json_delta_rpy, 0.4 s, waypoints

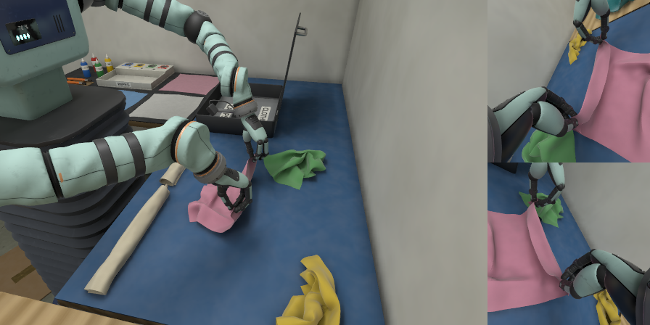R 524 -99 91, -7 -4 -100, 86 50 -9, 0, tips 13 37 102, 17 48 104, 3 46 104. L 525 98 90, -8 4 -100, -86 50 9, 0, tips 13 -35 103, 18 -47 105, 3 -45 104. Base. Camera 662 -528 527, -21 79 -58, 97 25 0

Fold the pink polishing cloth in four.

{"right": {"position": {"x": 2.0, "y": -0.1, "z": -0.7}, "thumb": {"thumb_x": 0.2, "thumb_y": 6.4, "thumb_z": -2.1}, "index": {"index_x": -0.2, "index_y": -5.3, "index_z": -2.0}, "middle": {"middle_x": 0.3, "middle_y": -1.5, "middle_z": -0.6}}, "left": {"position": {"x": 3.1, "y": 0.4, "z": -0.4}, "thumb": {"thumb_x": 1.2, "thumb_y": -7.8, "thumb_z": -3.0}, "index": {"index_x": -0.8, "index_y": 6.0, "index_z": -2.7}, "middle": {"middle_x": 0.1, "middle_y": 0.2, "middle_z": -0.5}}}
